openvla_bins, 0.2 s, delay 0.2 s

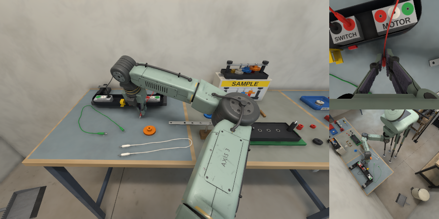R -111 0 652, 9 54 84, 96 16 -21, 8. Base. Head 0 38. Camera 442, 0 -79 -61

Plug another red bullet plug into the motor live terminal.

130 109 119 168 119 113 0 128 128 128 128 128
